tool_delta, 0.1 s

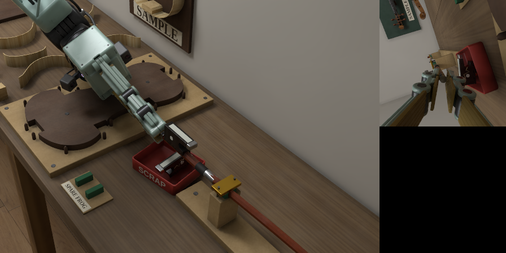R -34 580 694, 61 15 -78, 26 89 37, 14. Camera 657, 3 64 77, 100 -5 0

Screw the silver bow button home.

R500500499497500477515
